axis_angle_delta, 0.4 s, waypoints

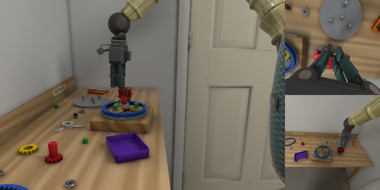R 706 -290 93, 6 0 -100, 0 -100 0, 13. Camera 392 642 295, 21 -94 -25, -98 -22 0

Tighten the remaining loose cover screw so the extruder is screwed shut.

position: 0.0 0.1 0.0; rotation: 0.05 0.00 1.00 1.0; gripper: 0.0
